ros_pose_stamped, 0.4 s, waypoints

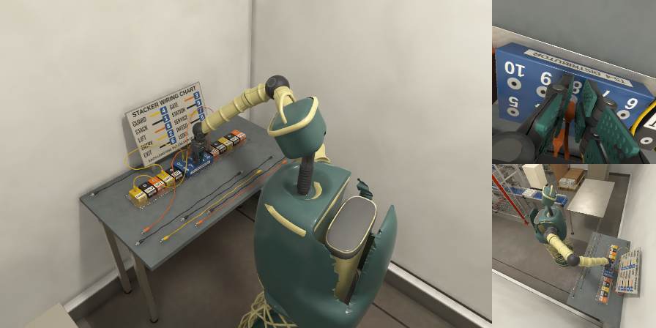R 856 -382 923, 21 -4 -98, 15 99 -1, 14. Base. Camera -263 829 2212, 42 -65 -63, -83 -55 1
pose: {position: {x: 0.8559, y: -0.3815, z: 0.9233}, orientation: {x: 0.073, y: 0.991, z: -0.014, w: 0.108}}
gripper: {position: 0.0136}
base: {forward: 0.0000, left: 0.0000, turn_left: 0.000}

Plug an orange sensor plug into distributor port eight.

pose: {position: {x: 0.8551, y: -0.3827, z: 0.9227}, orientation: {x: 0.077, y: 0.992, z: -0.018, w: 0.098}}
gripper: {position: 0.0237}
